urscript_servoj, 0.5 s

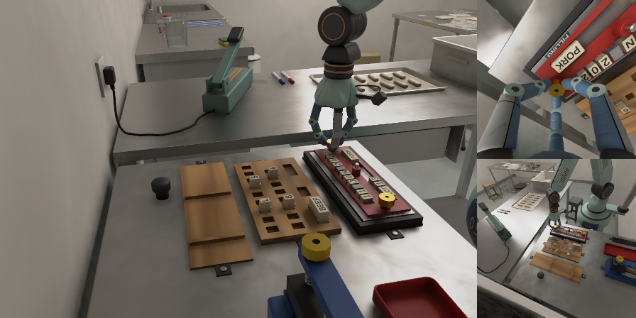R joints 38 19 124 9 32 -67, 298 -245 47, 0 1 -100, 93 36 0, 20, tips 0 -18 146, 16 9 146, -15 8 146. Torso joints 289. Base. Camera 560 527 420, -6 -89 -46, -100 8 -3
servoj([0.6693, 0.3369, 2.1654, 0.1549, 0.5510, -1.1613])
rq_move(220)
set_thumb([0.000, -0.018, 0.146])
set_index([0.016, 0.009, 0.146])
set_middle([-0.015, 0.008, 0.146])
set_torso([0.289])
set_base([0.000, 0.000, 0.0000])

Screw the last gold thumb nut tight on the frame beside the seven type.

servoj([0.6640, 0.3323, 2.1648, 0.1431, 0.5578, -0.0508])
rq_move(246)
set_thumb([0.000, 0.001, 0.136])
set_index([-0.007, -0.004, 0.131])
set_middle([0.007, -0.004, 0.132])
set_base([0.000, 0.000, 0.0001])
